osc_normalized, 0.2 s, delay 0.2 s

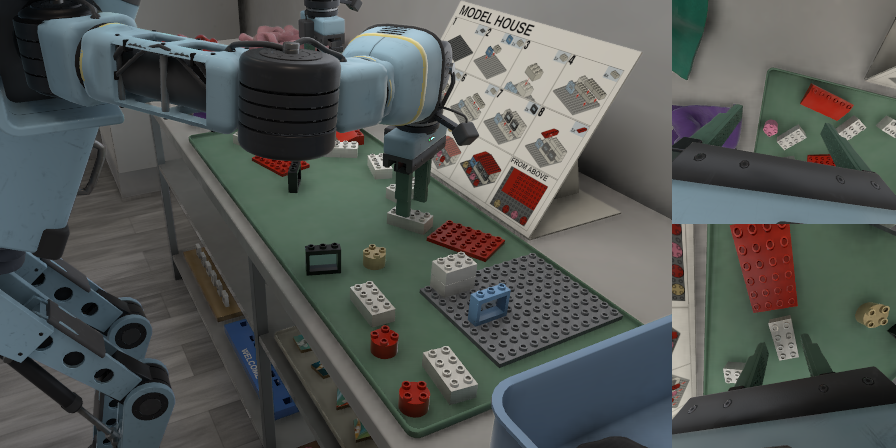R 497 -372 47, 1 0 -100, -86 -51 -1, 46. L 560 83 112, 0 0 -100, 0 -100 0, 110. Base. Camera 21 -1085 490, 38 78 -50, 90 -44 0

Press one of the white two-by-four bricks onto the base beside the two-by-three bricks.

[-0.003, 0.000, -0.046, 0.000, 0.000, 0.000, 0.16, 0.000, 0.000, 0.000, 0.000, 0.000, 0.000, -1.00, 0.000, 0.000, 0.000]
